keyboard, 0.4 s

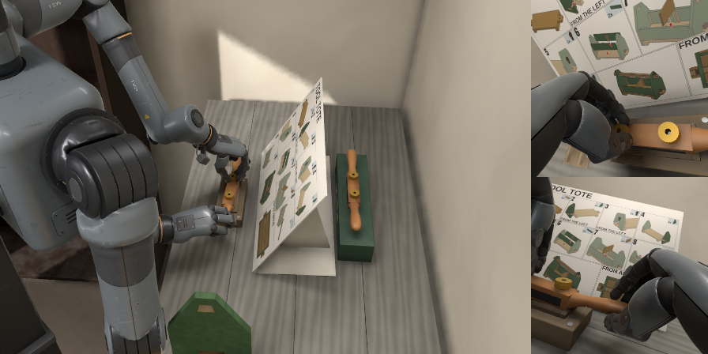R -100 998 894, 53 72 45, 83 -55 -8, 21, tips 17 28 124, 25 63 125, 6 66 125, -13 41 65. L -79 984 1040, -1 100 0, -89 -1 -46, 11, tips 18 -33 123, 25 -59 123, 6 -63 124, -13 -40 60. Base. Camera 1063, 0 69 73, 100 0 0

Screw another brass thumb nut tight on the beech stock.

R> x2 L> a1 s1 e47 x11 thumb -2 12 6 index 1 -7 2 middle 0 -7 3 ring 0 -1 -2
